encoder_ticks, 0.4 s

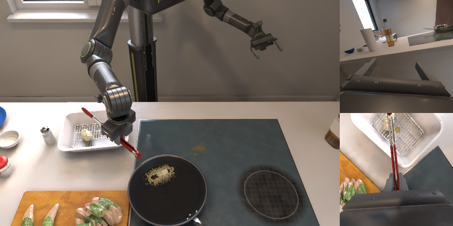R joints 31 53 57 43 -107 -28, 483 -613 121, -17 -1 -99, -15 99 2, 13. L joints -2 28 83 -58 40 -116, 543 304 77, 81 -59 -7, -58 -76 -30, 110. Torso joints 875. Camera 1017 -910 844, -49 50 -71, 71 70 0
2397,2654,2695,2536,830,1725,13,2027,2365,2991,1385,2500,734,110,875

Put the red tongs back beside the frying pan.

2386,2568,2859,2504,797,1673,9,2027,2365,2991,1385,2500,734,110,875
